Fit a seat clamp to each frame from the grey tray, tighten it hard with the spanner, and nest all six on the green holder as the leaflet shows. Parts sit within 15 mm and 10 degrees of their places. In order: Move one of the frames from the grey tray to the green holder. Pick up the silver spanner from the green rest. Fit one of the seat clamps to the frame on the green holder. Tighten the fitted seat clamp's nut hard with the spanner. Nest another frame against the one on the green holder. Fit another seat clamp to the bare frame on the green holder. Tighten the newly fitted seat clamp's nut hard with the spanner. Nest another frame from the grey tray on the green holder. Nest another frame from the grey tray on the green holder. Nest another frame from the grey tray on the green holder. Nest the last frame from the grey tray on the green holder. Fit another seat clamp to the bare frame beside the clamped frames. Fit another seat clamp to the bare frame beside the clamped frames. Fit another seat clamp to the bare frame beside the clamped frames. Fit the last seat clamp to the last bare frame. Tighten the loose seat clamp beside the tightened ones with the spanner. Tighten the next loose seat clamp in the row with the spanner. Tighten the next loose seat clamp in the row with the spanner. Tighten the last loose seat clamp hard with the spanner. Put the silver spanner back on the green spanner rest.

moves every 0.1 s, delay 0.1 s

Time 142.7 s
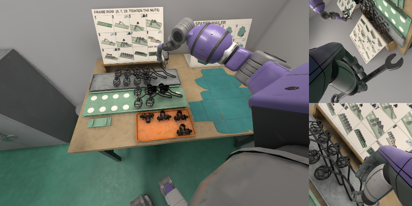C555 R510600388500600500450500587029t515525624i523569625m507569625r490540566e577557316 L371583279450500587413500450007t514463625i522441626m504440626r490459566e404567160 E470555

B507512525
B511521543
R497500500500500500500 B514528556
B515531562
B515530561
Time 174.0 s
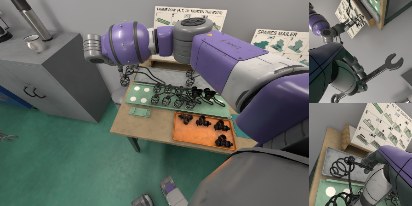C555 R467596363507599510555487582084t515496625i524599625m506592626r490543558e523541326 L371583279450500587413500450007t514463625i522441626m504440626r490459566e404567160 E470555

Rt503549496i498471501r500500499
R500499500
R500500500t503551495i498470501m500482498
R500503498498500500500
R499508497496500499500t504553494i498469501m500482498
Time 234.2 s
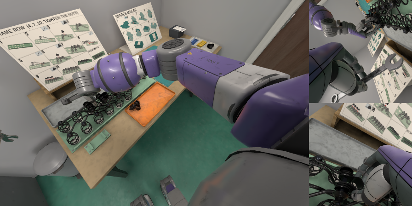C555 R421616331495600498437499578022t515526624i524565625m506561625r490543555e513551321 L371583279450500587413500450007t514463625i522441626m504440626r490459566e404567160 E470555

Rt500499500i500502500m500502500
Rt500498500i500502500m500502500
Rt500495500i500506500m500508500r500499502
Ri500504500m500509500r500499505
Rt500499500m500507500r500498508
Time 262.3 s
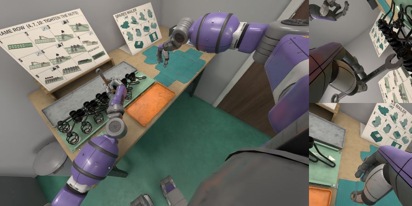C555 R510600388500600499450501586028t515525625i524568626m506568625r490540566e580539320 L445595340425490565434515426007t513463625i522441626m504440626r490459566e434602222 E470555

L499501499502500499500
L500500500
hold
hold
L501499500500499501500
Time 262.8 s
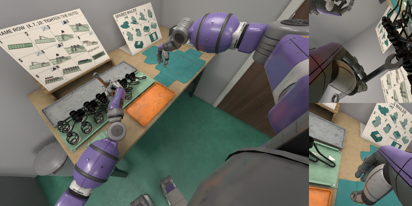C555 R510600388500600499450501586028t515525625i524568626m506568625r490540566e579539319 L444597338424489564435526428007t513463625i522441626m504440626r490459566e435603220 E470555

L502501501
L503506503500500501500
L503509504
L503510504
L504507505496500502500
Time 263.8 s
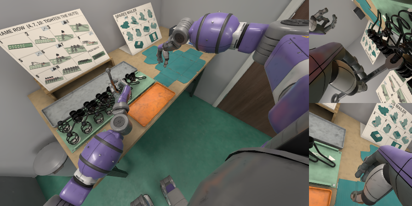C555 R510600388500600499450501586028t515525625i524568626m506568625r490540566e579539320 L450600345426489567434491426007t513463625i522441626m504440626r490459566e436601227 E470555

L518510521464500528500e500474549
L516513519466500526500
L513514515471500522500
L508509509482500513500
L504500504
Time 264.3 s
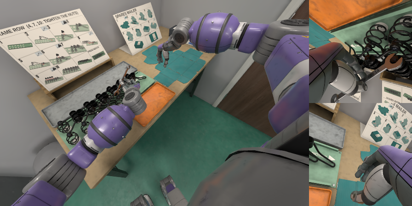C555 R510600388500600499450501586028t515525625i524568626m506568625r490540566e579539319 L458606355430495571453428449007t513463625i522441626m504440626r490459566e437589250 E470555

L502492503500501499500
L503487503503501497500
L499485499509500493500
L494482492517500486500
L485483481527500478500
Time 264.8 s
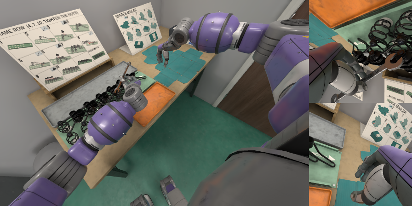C555 R510600388500600499450501586028t515525625i524568626m506568625r490540566e579539319 L458601355430495571449434445007t513463625i522441626m504440626r490459566e438588252 E470555

L478484472536500471500
L476490470537500471500e493527444
L478497472534500474500e503523450
L481502476529500478500e507517461
L487506482522500484500e506510475
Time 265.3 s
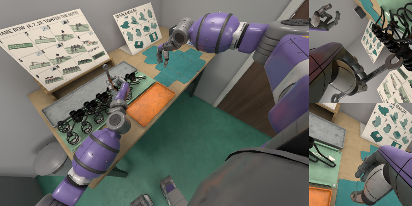C555 R510600388500600499450501586028t515525625i524568626m506568625r490540566e580539320 L447595342426490566433503425007t513463625i522441626m504440626r490459566e433600228 E470555

L492508489516500489500
L498510497508500494500
L502511503503500498500
L503509505501500500500
L504507505498500503500
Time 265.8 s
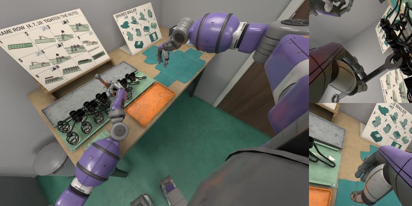C555 R510600388500600499450501586028t515525625i524568626m506568625r490540566e579539319 L445599339424488564436527428007t513463625i522441626m504440626r490459566e435603222 E470555

L506502508490500508500
L509499512483499513500e505499508
L513497516477500519500e492490522
L515499519472500522500e481480536
L516504521467500526500e486475544
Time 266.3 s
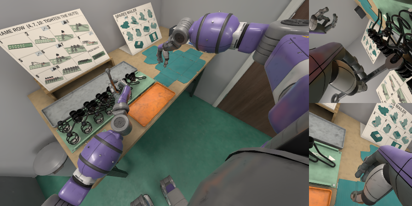C555 R510600388500600499450500586028t515525625i524568626m506568625r490540566e579539320 L449600345426489567434492425007t513463625i522441626m504440626r490459566e435601228 E470555

L518509522464500528500e500474548
L517513519465501527500e510475546
L514515516469500523500
L509509510480500515500
L504500504493500505500
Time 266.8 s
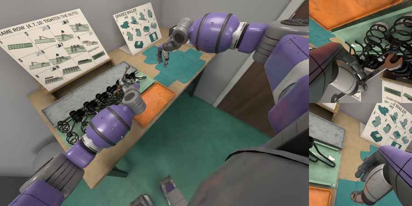C555 R510600388500600499450501586028t515525625i524568626m506568625r490540566e579539319 L458606355430495571453428449007t513463625i522441626m504440626r490459566e436589250 E470555

L502493503500500499500
L503488504502500498500
L501485499508500493500
L495483492516500487500
L485483482527500478500
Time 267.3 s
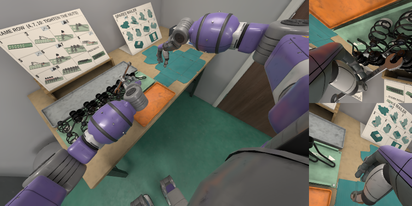C555 R510600388500600499450501586028t515525625i524568626m506568625r490540566e579539319 L458601355430495571450433445007t513463625i522441626m504440626r490459566e437587252 E470555

L477483473536500471500
L475489469537500471500
L477496471535500474500e500524448
L482502476530500478500e504516461
L487506482523501483500
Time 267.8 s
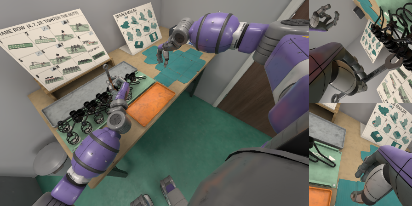C555 R510600388500600499450501586028t515525625i524568626m506568625r490540566e580539320 L448595344426490566434496425007t513463625i522441626m504440626r490459566e432599229 E470555

L492508489516501489500
L497510497508500495500
L502511503503500498500
L504509505
L504506504498500502500
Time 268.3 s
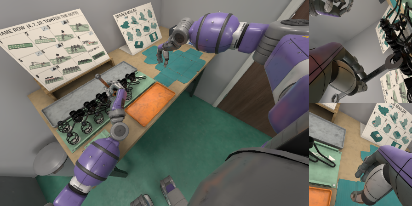C555 R510600388500600499450501586028t515525625i524568626m506568625r490540566e579539319 L445599339424488564435527429007t513463625i522441626m504440626r490459566e433602223 E470555

L505502506492500507500
L507499510486500511500
L510498513481499515500
L511498514479500517500e501495518
L511500513480500516500
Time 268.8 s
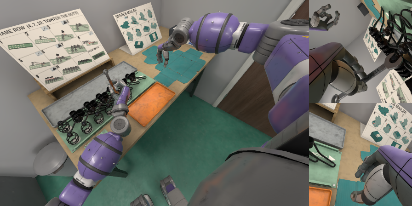C555 R510600388500600499450501586028t515525625i524568626m506568625r490540566e579539320 L448600344426489566434499425007t513463625i522441626m504440626r490459566e436602226 E470555

L509502511483500513500
L506502507489501508500
L503501503494501504500
hold
L500500500500500500500
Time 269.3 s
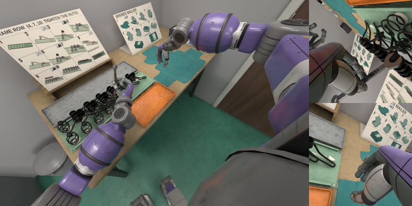C555 R510600388500600499450500586028t515525625i524568626m506568625r490540566e579539320 L452600348428491569436473429007t513463625i522441626m504441626r490459566e435598234 E470555

L498497498503500498500
L498494497505500496500
L498489497504500496500
L499487498503500498500
L499490499
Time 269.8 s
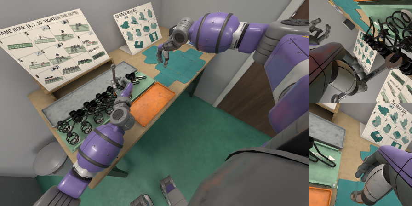C555 R510600388500600499450501586028t515525625i524568626m506568625r490540566e579539319 L451597347428491568434479428007t514463625i522440626m504440626r490459566e435599232 E470555

L500495500
L500498500
L500499500
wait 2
L499494499
L497490496501500499500
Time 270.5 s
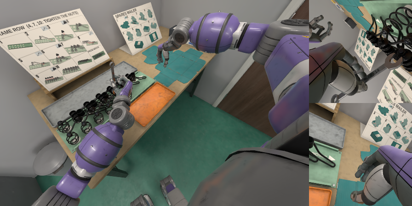C555 R510600388500600499450501586028t515525625i524568626m506568625r490540566e580539319 L451595347428490568434480427007t514463625i522441626m504440626r490459566e434599232 E470555

L488490486506500494500
L479495475511500490500
L472498466515500487500e490509455
L468500462518500485500e492508450
L469503465517500486500e497506453
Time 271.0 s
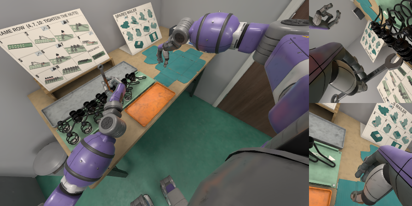C555 R510600388500600499450501586028t515525625i524568626m506568625r490540566e579539319 L443592337426490567433498426007t514463625i522441626m504440626r490459566e430601221 E470555

L474507470514501489500
L484510481509500493500
L493512491504500497500
L499508498
L500503500
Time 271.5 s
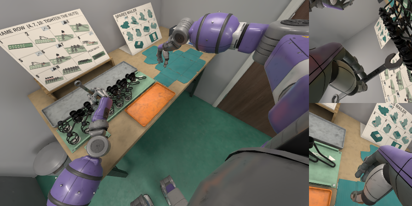C555 R510600388500600499450501586028t515525625i524568626m506568625r490540566e579539320 L432595325425490565434525429007t514463625i522441626m504440626r490459566e429603205 E470555

hold
hold
hold
L502506503501501500500
L503511506
L504511506501501501500
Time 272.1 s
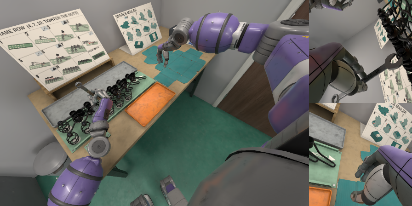C555 R510600388500600499450501586028t515525625i524568626m506568625r490540566e579539320 L432597325425489566434525429007t514463625i522441626m504440626r490459566e429603205 E470555

L503508505499501502500
L505503507492500506500
L509499511485500512500e507503507
L512497514480500517500e493496517
L514498516477500520500e479488529
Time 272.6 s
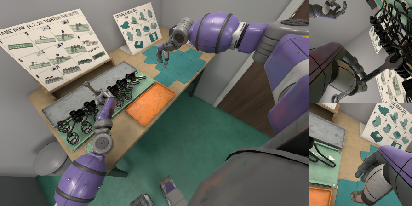C555 R510600388500600499450501586028t515525625i524568626m506568625r490540566e579539320 L435600329427489567432512428007t514463625i522441626m504440626r490459566e431603208 E470555

L515501518473500523500
L517506520468500526500
L518511520466501528500
L516515518467501527500
L512513513474500521500
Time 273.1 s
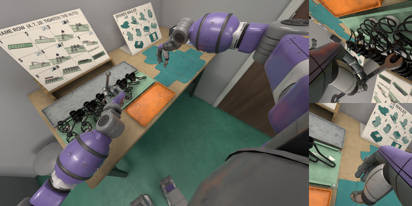C555 R510600388500600500450501586028t515525625i524568626m506568625r490540566e580539320 L443601338430492571439455435007t514463625i522440626m504440626r490459566e423595229 E470555

L507505507486500511500
L503497503
L503491503501500498500
L503486503504500496500
L498483498511500490500
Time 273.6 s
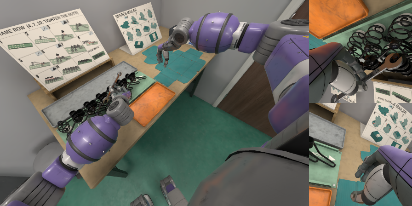C555 R510600388500600499450501586028t515525625i524568626m506568625r490540566e580539320 L447604343432497573453425453007t513463625i522440626m504440626r490459566e426591240 E470555

L490483489519500483500
L481483478530500475500e483513452
L476485472536500471500e490517440
L477492471534500472500e505520439
L481498475530500476500e521521447
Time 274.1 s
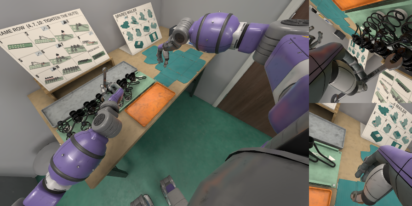C555 R510600388500600499450501586028t515525625i524568626m506568625r490540566e580539319 L441595336429492570435469431007t513463625i522441626m504440626r490459566e421596223 E470555

L483503479526500479500e528519457
L487507484520500484500e524513471
L491509489515500489500e514506484
L498510497508500495500e506502497
L502510503503500498500e503501503
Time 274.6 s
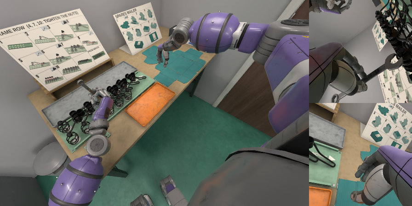C555 R510600388500600499450500586028t515525625i524568626m506568625r490540566e579539320 L433596326426489566433522429007t513463625i522441626m504440626r490459566e430603204 E470555

L504510505
L504507505498500502500
L505503507490500508500
L508498511484499514500e507502507
L512496514481500517500e489495518
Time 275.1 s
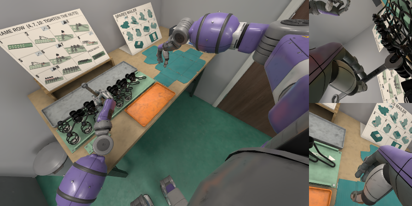C555 R510600388500600499450501586028t515525625i524568626m506568625r490540566e579539319 L434601328426489567432518429007t513463625i522440626m504440626r490459566e433604206 E470555

L514498515478500518500e472486530
L513501516475500520500e470481537
L516506518470500525500e477478547
L518511520466501528500
L517515519466501527500
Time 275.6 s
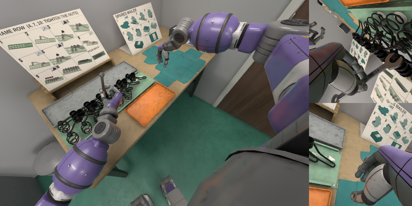C555 R510600388500600500450500586028t515525625i524568626m506568625r490540566e580539320 L440600335429491570434472430007t514463625i522440626m504440626r490459566e424598222 E470555

L512514514473500522500
L507506508485500512500
L503498504495500503500
L503491503501500498500
L503487502504500496500
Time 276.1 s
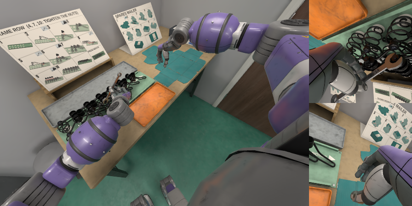C555 R510600388500600499450501586028t515525625i524568626m506568625r490540566e579539319 L447605342432497573454425454007t513463625i522440626m504440626r490459566e426591239 E470555

L499484497510500491500
L491483490518500484500
L482483479529500475500
L476484472536500470500
L478491472534500473500
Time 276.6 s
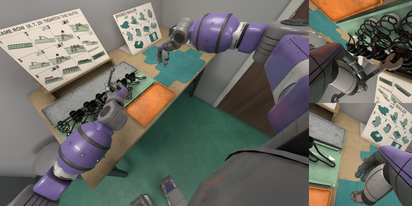C555 R510600388500600499450501586028t515525625i524568626m506568625r490540566e579539319 L444597339430494572439451437007t513463625i522440626m504440626r490459566e423595230 E470555

L483497478527500479500
L484501481524500482500e531518460
L486504483521500484500e532514469
L490509487516500487500e522508480
L495510493511500491500e510504492
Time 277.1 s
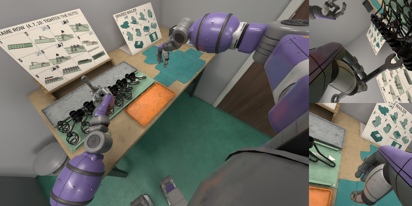C555 R510600388500600499450501586028t515525625i524568626m506568625r490540566e579539319 L434595327427489567432513428007t513463625i522441626m504440626r490459566e434605205 E470555

L501510501e502501501
L503509504e500500505
L503508505e500500505
L504505506495500504500e509503503
L506501508489500509500e519505503
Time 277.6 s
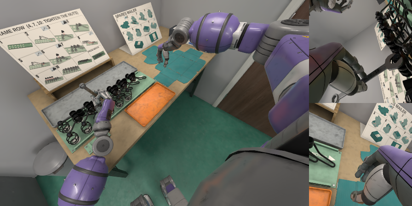C555 R510600388500600499450500586028t515525625i524568626m506568625r490540566e579539319 L433599326426488566433525430007t513463625i522441626m504440626r490459566e436605204 E470555

L508497509485500513500e511502506
L510497512483500515500e487495515
L511499513482500516500e465488525
L511501513480500517500
L513504516475500521500
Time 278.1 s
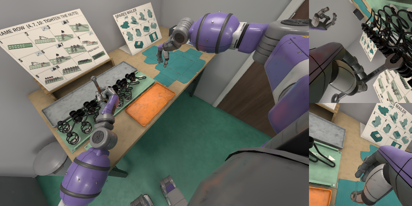C555 R510600388500600499450500586028t515525625i524568626m506568625r490540566e579539320 L437600331428489568432496427007t513463625i522441626m504440626r490459566e434604211 E470555

L517509520468500526500
L517513520466500527500
L514515516469501524500
L509510510480501516500
L504501504
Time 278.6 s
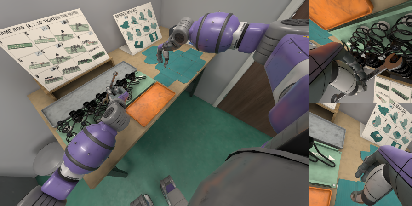C555 R510600388500600499450501586028t515525625i524568626m506568625r490540566e579539319 L446605341432495573449431448007t513463625i522441626m504440626r490459566e427595234 E470555

L503493503499500500500
L504488504501499498500
L501485500507500493500
L495483493515500487500
L485483483525500479500
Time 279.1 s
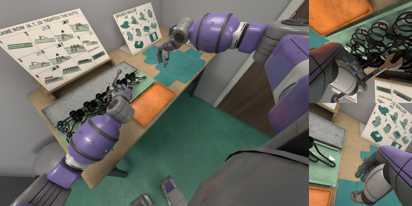C555 R510600388500600499450501586028t515525625i524568626m506568625r490540566e579539319 L448601343432497573450429450007t513463625i522440626m504440626r490459566e428594238 E470555

L478483474535500471500
L477488472534500472500
L482495477528500478500
L485499481523500482500e532517459
L486502483521500483500e544516465
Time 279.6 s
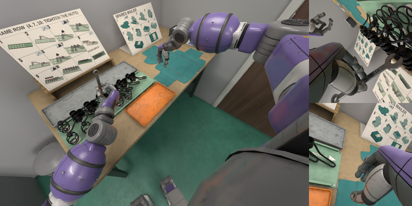C555 R510600388500600499450501586028t515525625i524568626m506568625r490540566e580539320 L438594332428491569432487428007t513463625i522441626m504440626r490459566e430602213 E470555

L487505485518500486500e543512474
L490510488514500489500e521505484
L495507493509500493500e500500493
L498502497505500497500e495499499
hold
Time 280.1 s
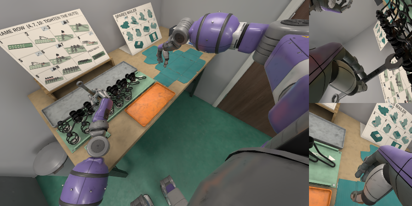C555 R510600388500600499450501586028t515525625i524568626m506568625r490540566e579539320 L432597325426489567433524430007t513463625i522441626m504440626r490459566e442607202 E470555

L501499500
hold
L501499501
L502498501
L503501503
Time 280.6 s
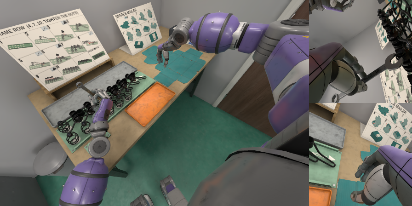C555 R510600388500600499450501586028t515525625i524568626m506568625r490540566e579539319 L432597325426488566433525430007t513463625i522441626m504440626r490459566e442607202 E470555

L504507504
L503510505
L502509504
L503505505496500503500e505501504
L506501507490499508500e514503504
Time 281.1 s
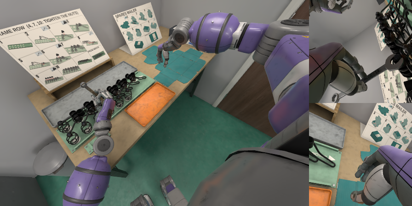C555 R510600388500600499450501586028t515525625i524568626m506568625r490540566e579539319 L434600327426488566433525430007t513463625i522441626m504440626r490459566e441607204 E470555

L508498509487499511500e508502507
L509497511486500512500e483496513
L509498512484501514500e461488521
L509500512482501515500e457484527
L510502512480500516500e466483532
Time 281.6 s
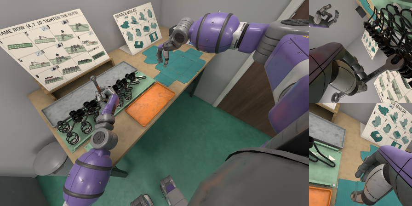C555 R510600388500600499450501586028t515525625i524568626m506568625r490540566e579539319 L437599331427489568432500427007t513463625i522441626m504440626r490459566e437605210 E470555

L515506516473500521500
L517511520467500526500
L516515519467500526500
L512514514472500522500
L506506507485500511500
